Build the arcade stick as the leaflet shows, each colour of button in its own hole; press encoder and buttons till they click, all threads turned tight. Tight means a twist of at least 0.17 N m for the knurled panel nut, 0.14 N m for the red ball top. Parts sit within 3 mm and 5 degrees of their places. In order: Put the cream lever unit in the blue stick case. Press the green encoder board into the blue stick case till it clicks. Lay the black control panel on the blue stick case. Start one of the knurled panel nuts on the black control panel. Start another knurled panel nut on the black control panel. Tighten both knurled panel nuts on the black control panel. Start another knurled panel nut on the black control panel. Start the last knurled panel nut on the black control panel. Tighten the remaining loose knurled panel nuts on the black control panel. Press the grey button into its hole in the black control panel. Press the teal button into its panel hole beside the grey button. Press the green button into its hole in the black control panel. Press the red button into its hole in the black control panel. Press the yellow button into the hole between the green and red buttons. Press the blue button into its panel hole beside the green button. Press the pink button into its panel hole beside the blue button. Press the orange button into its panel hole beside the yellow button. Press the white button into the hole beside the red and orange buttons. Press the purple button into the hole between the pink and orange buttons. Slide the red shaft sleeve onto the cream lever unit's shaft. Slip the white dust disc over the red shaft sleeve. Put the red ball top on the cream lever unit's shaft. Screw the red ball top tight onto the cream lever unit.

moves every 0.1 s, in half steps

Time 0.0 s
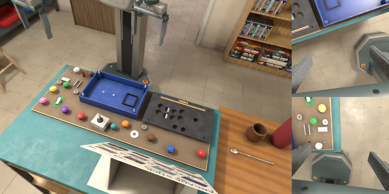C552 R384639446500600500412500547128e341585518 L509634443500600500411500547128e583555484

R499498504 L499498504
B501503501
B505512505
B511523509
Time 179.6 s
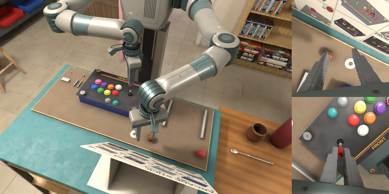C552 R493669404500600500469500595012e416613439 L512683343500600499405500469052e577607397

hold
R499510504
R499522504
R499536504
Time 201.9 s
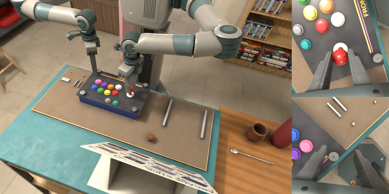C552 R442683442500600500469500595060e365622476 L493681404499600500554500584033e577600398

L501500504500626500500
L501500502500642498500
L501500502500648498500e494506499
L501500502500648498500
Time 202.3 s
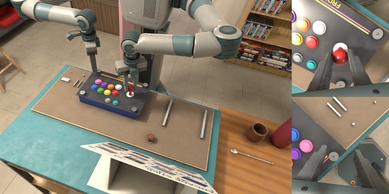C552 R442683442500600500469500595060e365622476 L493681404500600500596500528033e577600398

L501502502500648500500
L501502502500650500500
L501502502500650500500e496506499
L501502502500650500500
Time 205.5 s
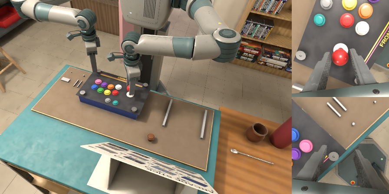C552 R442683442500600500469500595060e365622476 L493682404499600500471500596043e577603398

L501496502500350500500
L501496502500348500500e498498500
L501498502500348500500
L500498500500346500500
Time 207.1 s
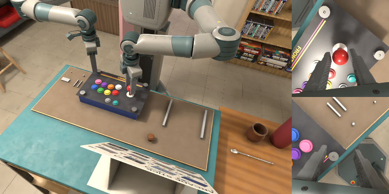C552 R442683442500600500469500595060e365622476 L493681404501600500556500417042e576601398

L501498502500348500500
L501498502500348500500
L501498502500348500500e502494500
L501498502498362500492
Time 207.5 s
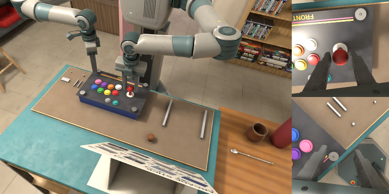C552 R442683442500600500469500595060e365622476 L493681404500600501599500486042e577601398

L501498502498440500500
L501498502500530500490
L501498502500602500490
L501498502500636500490
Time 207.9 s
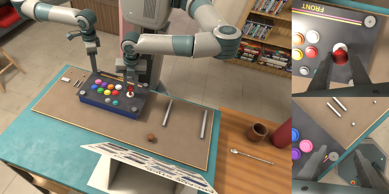C552 R442683442500600500469500595060e365622476 L493681404500600501600500494033e577600398

L501498502500648500490e496506499
L501498502500652500490
L501498502500652500500
L501498502500652500500e498504500
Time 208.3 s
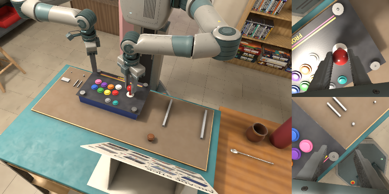C552 R442683442500600500469500595060e365622476 L493681404501600500564500423033e576601398

L501498502500652500500
L500498502500654500500
L500500502500654500500
L500500502502654500500e498504500
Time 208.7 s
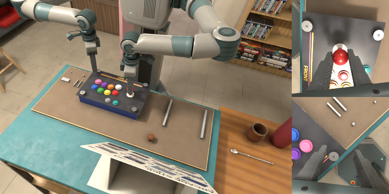C552 R442683442500600500469500595060e365622476 L493681404501600499486499401033e576602398

L501500502502652500500
L501498502502652500500
L501498502500652500500
L501498502500652500500e500502500
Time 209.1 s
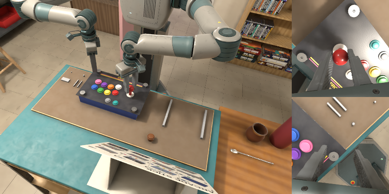C552 R442683442500600500469500595060e365622476 L493681404500600499417500444033e577602398

L501498502500654500500
L501500502500654500500
L501500502500654500500
L501500502500652500500
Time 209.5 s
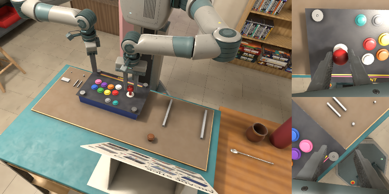C552 R442683442500600500469500595060e365622476 L493681404500600499401500514033e577603398

L501500502500652500500e498506500
L501500502500652500500
L501500502500652500500
L501500502500638500509
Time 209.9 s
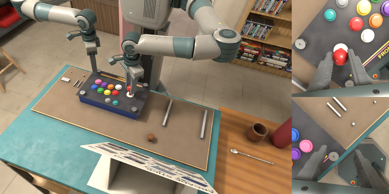C552 R442683442500600500469500595060e365622476 L493682404499600500453500588033e577603398

L501500502500560500500e498502500
L501500502500470500510
L501500502500398500508
L500498502500364500500e498498500
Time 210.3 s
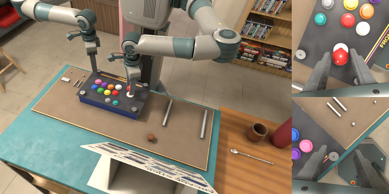C552 R442683442500600500469500595060e365622476 L493682404499600500461500592043e577604398

L500496502500352500500
L500496502500350500500
L501498502500348500500e498498500
L501498502500348500500
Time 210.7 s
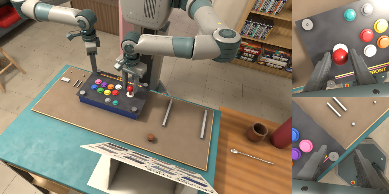C552 R442683442500600500469500595060e365622476 L493682404500600500406500534042e577603397

L501498502500348500500
L501498502500348500500e498498500
L501498502500346500500
L502498500500346500500
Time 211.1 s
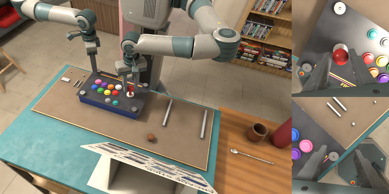C552 R442683442500600500469500595060e365622476 L493682404500600500412500453042e577603397

L502498500500346500500e498498500
L502498500500348500500
L501498502500348500500
L501498502500348500500e494496501
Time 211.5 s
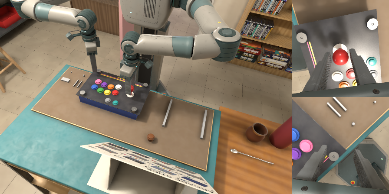C552 R442683442500600500469500595060e365622476 L493682404501600500476500403042e577602397

L500498502500348500500
L500498502498348500500
L500498502498348500500
L501498504500346500500e500496500
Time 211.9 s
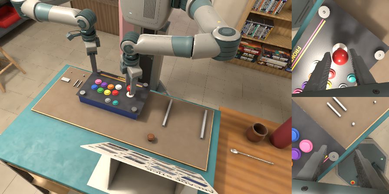C552 R442683442500600500469500595060e365622476 L493682404501600500547500411042e576601398

L501500502500346500500
L501498502500346500500
L501498502500348500500
L501498502500356500500e500498500
